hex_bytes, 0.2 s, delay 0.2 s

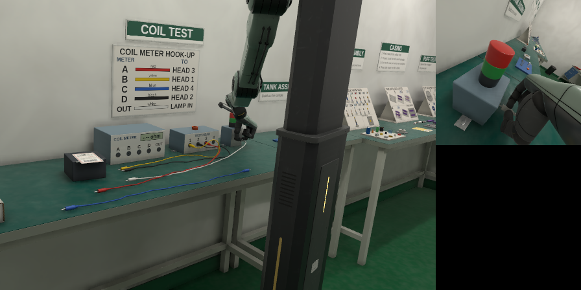R 159 476 1970, -8 99 9, 75 0 66, 0, tips 22 43 127, 25 66 130, 8 54 76, -13 51 68. Base. Camera 510, 2 25 97, 100 -8 0

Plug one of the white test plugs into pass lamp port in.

82A7FD802800800800FFF800800800800800800800800800800800800800800800
